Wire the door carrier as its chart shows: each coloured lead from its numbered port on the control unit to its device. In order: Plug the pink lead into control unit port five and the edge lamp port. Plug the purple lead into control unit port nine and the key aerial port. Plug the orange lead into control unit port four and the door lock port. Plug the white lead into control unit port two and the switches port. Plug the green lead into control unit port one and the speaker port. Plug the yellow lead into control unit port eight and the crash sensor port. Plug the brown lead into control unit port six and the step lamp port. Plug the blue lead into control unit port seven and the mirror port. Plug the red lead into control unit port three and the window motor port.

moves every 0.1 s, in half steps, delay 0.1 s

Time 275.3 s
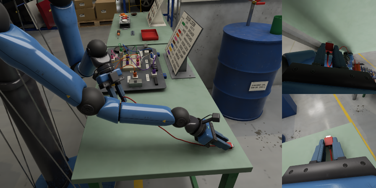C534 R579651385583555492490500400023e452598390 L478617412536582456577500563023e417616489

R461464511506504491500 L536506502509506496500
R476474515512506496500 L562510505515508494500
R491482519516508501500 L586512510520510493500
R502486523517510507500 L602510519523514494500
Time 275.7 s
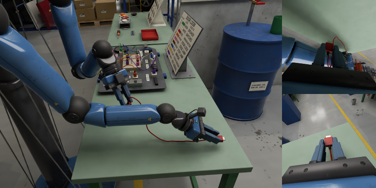C534 R570644388587549492488506401023e440606390 L486619412537584460580493560023e421615485

R503490525520512511500 L610508527525514494500
R503490525521512512500 L610504537525514494500
R503494525521512512500 L606498545524516495500
R501496526521512512500 L603494552523516498500
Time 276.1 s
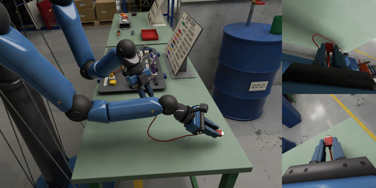C534 R570641393582557493478519404023e442605392 L509621418537589472585480548023e435611477

R500496527518512512500 L600492559524516500500
R500496527518514512500 L594490563523516501500
R499492530519514513500 L586488566518516502500
R494490533522516517500 L574486563516514501500
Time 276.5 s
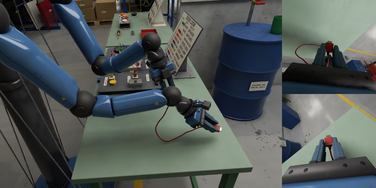C534 R571640399576565494467531411023e446602394 L532620431533593483591473532023e451604474

R491486539524520517500 L559486556514512502500
R488480545527524520500 L544486548510510503500
R484478550526526523500 L533488540507508503500
R479474554527528525500 L530490535507508503500
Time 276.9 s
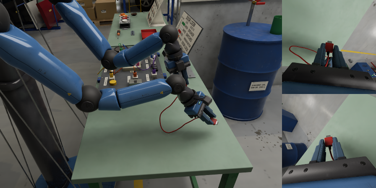C534 R569637407566575496449541424023e451598398 L546617443529595489594473520023e462598476

R475470555526530526500 L529488534507506503500
R471466555524532527500 L527488535507506503500
R466462556522534528500 L527490538507508503500
R462458557520534528500 L525488539507508503500
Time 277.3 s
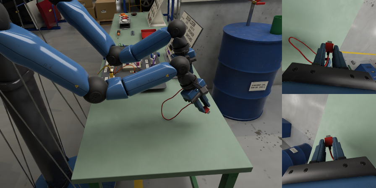C534 R563631419549587499426541447023e457593403 L552615451527596493596475514023e468594478

R456454556515534528500 L523488540507506503500
R452450556514536530500 L525486541505506504500
R448446554511536529500 L523486543505508504500
R445442551506536530500 L523486543505508504500
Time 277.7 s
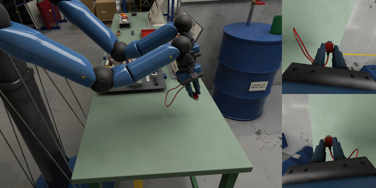C534 R554621432529596500407528475023e463586409 L558612460524597496597477507023e474590481

R445442547505536528500 L519488541505506504500
R464464528503522518500 L511490526
R489488508 L503496508500502500500
R499498498
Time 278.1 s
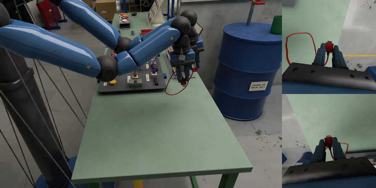C534 R543610442511599498401511499023e467579416 L562610469521598497598479502023e478586484

hold
hold
hold
hold
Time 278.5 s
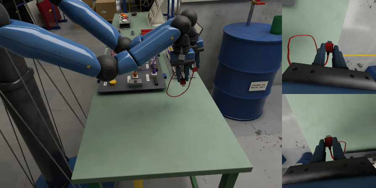C534 R543610441511599499401511499023e467579415 L562610468521598497598479501023e478586484

hold
L500498500
B498503500
B496507500
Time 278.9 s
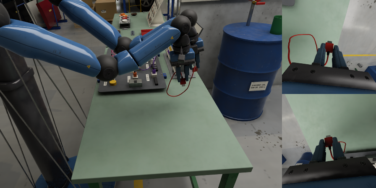C534 R543610441511599499401511499023e467579415 L562610468521598497598479501023e478586484

B494512500
B492516500
B489520501
B487523501
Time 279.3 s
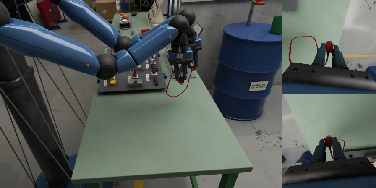C534 R542610446511599499401511499023e465579420 L560610473521598497598479501023e476586489

B486527501
B484530501
B482533501
B480536501
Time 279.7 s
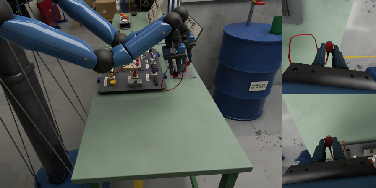C534 R537610459511599499401511498023e460579433 L555610486521598497598479502023e472586501

B479539501
B478542501
B477543501
B476545501
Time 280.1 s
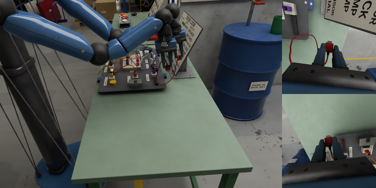C534 R530610478511599499401511498023e453579452 L548610505521598497598479502023e464586520

B475546502
B474547502
B474548501
B474549501
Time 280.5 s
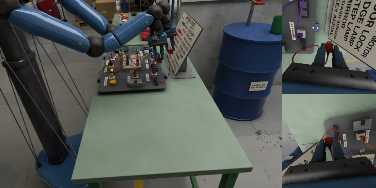C534 R521610501511599499401511498023e444579474 L540610528521598497598479502023e455586542

B474548502
B475547502
B475547501
B476545501
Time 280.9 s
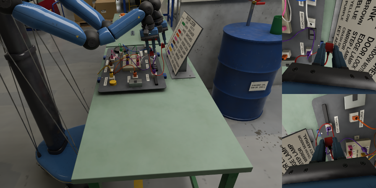C534 R512610524511599499401511497023e436579497 L530610552521598497598479503023e446586565

B476543501
B478542501
B479540501
B480537501
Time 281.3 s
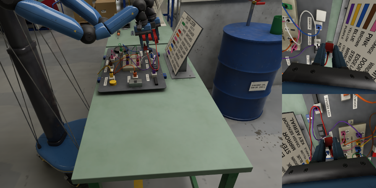C534 R504610545511599499401511497023e427579518 L522610573521598498598479503023e438586586

B481534501
B483531501
B485528501
B487524501
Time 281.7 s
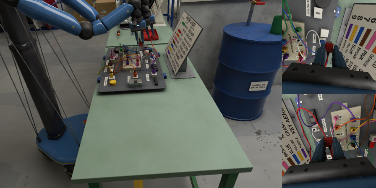C534 R496610564511599499401511496023e419579538 L514610592521598498598479504023e430586606

B489520501
B491516501
B494513500
B496509500
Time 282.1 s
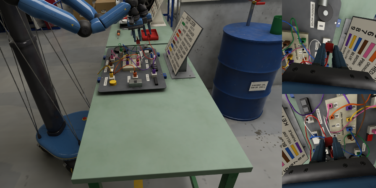C534 R493610573511599499401511496023e417579545 L511610600521598498598479504023e427586613

hold
hold
hold
hold
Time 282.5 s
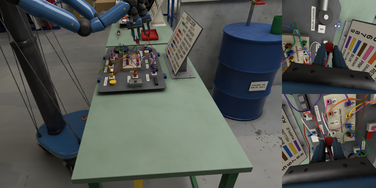C534 R492610575511599499401511496023e416579547 L510610603521598498598479504023e426586615

hold
hold
R498502501503500500500 L498502504497500502500
R497522490519496506500 L495524511481504508500
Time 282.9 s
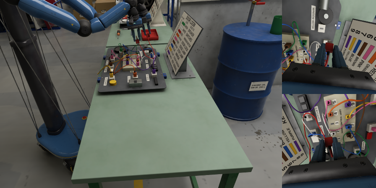C534 R492610575511599499401511496023e416579547 L510610602521598498598479504023e426586615

R497542478536494513500 L493544517466508517500
R496542473545496515500 L491546521457508518500
R494534475545496512500 L489534523454506515500
R493524476547498508500 L486524525452502512500
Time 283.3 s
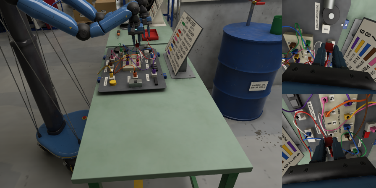C534 R491617571503598522400504495023e416583538 L509617606510596476599490503023e427586623

R492516479546500506500 L486516525453500509500
R496518483537502503500 L490520517463500507500
R499530491526502501500 L497530507473498504500
R500546500514502502500 L503546498485498503500
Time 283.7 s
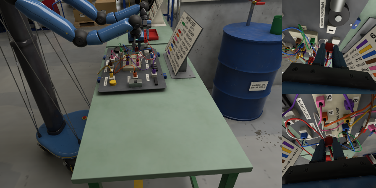C534 R490622567498585552400501495023e414588527 L506623610503584445600499504023e426586634

R505554507 L506554491496500501500
R505546507500500500500 L505544489
R501532504 L501530494
R498516501 L499516498
